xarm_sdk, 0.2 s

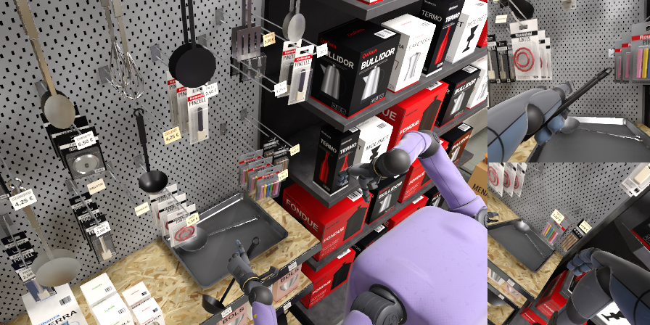R 347 49 1309, 0 0 -100, 100 0 0, 83, tips 17 -11 104, 26 92 107, 7 92 107. L 495 376 1072, 57 -54 -62, -82 -40 -41, 0, tips 59 -82 68, 26 -20 52, 7 -20 52. Camera -182 889 2250, 59 -46 -66, -61 -79 0
right.set_servo_cartesian([347.1, 48.9, 1309.1, -179.9, 0.1, 90.0])
right.set_gripper_position(850)
right.move_thumb(16.7, -10.8, 104.2)
right.move_index(26.3, 91.8, 106.6)
right.move_middle(7.2, 91.8, 106.6)
left.set_servo_cartesian([494.7, 375.8, 1071.9, -146.7, -42.0, -87.7])
left.set_gripper_position(0)
left.move_thumb(58.7, -81.6, 67.8)
left.move_index(26.3, -19.9, 52.0)
left.move_middle(7.2, -19.9, 52.0)

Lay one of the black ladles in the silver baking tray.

right.set_servo_cartesian([347.0, 49.0, 1309.1, -180.0, 0.0, 90.0])
left.set_servo_cartesian([501.2, 353.7, 1041.4, -149.2, -39.7, -90.5])
left.move_thumb(58.2, -81.4, 67.7)
left.move_index(26.3, -24.2, 50.2)
left.move_middle(7.2, -22.8, 45.4)
